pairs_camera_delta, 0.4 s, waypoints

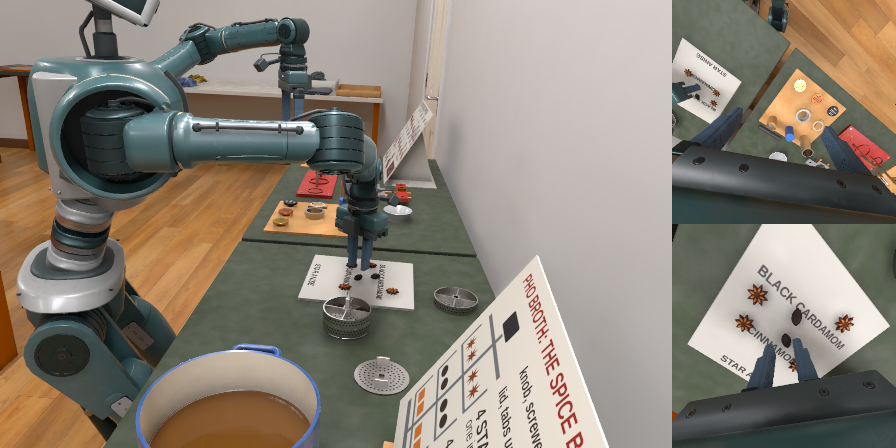R 50 84 1137, -5 93 35, 74 27 -62, 26. L -110 -260 1289, -4 93 36, -32 -35 88, 110. Base. Camera 531, 4 -93 -36

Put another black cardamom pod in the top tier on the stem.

R: position x=-1 y=+27 z=+6 rotation rx=-0.2 ry=+7.1 rz=+2.3 | L: position x=+0 y=+0 z=+0
